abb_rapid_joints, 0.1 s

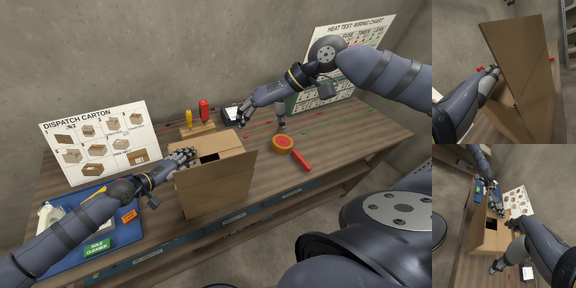R joints 49 91 -42 117 113 -64 -34, 415 -339 417, 0 0 -100, 54 84 0, 96, tips 15 -12 123, 21 106 124, 4 106 125, -12 106 122, -28 103 103. L joints 48 24 -78 89 68 -19 0, 496 -110 199, 0 -50 -86, -52 74 -43, 29, tips 55 -104 75, 27 -143 97, 4 -153 102, -17 -144 98, -39 -125 84. Torso joints 872. Base. Head -28 48. Camera 119 -37 782, 59 -32 -74, -47 -88 0
T_ROB_R: MoveAbsJ [49.2,90.8,-42.2,117.0,113.3,-64.2,-34.1], vmax, fine, tool0;
T_ROB_R: g_MoveTo 96.0;
T_ROB_R: Set_thumb [15.1,-12.3,123.0];
T_ROB_R: Set_index [20.8,105.6,124.2];
T_ROB_R: Set_middle [4.3,106.1,125.4];
T_ROB_R: Set_ring [-12.4,106.5,121.9];
T_ROB_R: Set_little [-28.0,103.2,102.9];
T_ROB_L: MoveAbsJ [48.2,23.5,-78.3,88.9,68.1,-19.5,-0.5], vmax, fine, tool0;
T_ROB_L: g_MoveTo 29.4;
T_ROB_L: Set_thumb [55.4,-103.8,74.7];
T_ROB_L: Set_index [26.6,-143.1,97.2];
T_ROB_L: Set_middle [4.3,-153.2,102.0];
T_ROB_L: Set_ring [-17.2,-143.6,98.3];
T_ROB_L: Set_little [-39.2,-124.5,83.6];
Set_torso [872.2];
Set_base [0.0,0.0,0.0];
Set_head [-28.0,47.8];

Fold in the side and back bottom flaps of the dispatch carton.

T_ROB_R: MoveAbsJ [49.3,90.5,-42.2,116.8,113.1,-64.5,-34.1], vmax, fine, tool0;
T_ROB_R: Set_thumb [15.0,-12.3,123.1];
T_ROB_R: Set_index [21.1,104.9,124.2];
T_ROB_R: Set_middle [4.4,106.0,125.5];
T_ROB_R: Set_little [-28.3,104.4,101.9];
T_ROB_L: MoveAbsJ [48.8,23.1,-78.9,87.9,69.9,-20.3,-1.0], vmax, fine, tool0;
T_ROB_L: g_MoveTo 29.1;
T_ROB_L: Set_thumb [55.4,-104.2,75.0];
T_ROB_L: Set_index [26.8,-143.3,96.9];
T_ROB_L: Set_middle [4.2,-153.2,102.1];
T_ROB_L: Set_ring [-17.5,-142.5,99.5];
T_ROB_L: Set_little [-41.0,-122.0,84.2];
Set_base [0.1,0.0,0.0];
